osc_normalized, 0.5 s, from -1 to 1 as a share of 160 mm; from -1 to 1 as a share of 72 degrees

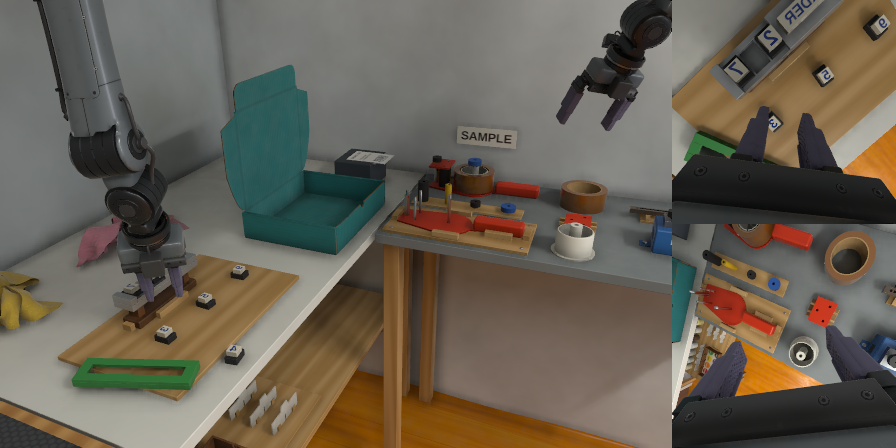R 593 -131 269, 26 31 -91, 36 -91 -21, 94. L 94 577 99, 29 12 -95, 43 -90 1, 36. Base. Camera -627 100 593, 88 22 -43, 22 -97 -4

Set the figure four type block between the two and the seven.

[0.000, 0.000, 0.000, 0.000, 0.000, 0.000, -1.00, -0.135, -0.512, -0.112, -0.003, 0.013, 0.538, 0.18, 0.000, 0.000, 0.000]
